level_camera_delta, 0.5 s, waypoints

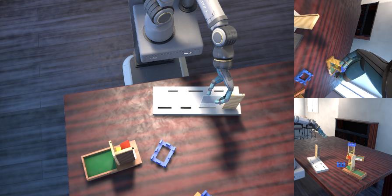R 199 1087 463, -55 72 -42, 73 16 -67, 26, tips 12 20 104, 17 58 105, 3 58 106. Base. Camera 1398, -3 92 39, 100 3 0

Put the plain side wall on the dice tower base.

R602545536483572503500t500500500i500500500m500500500 B500500500
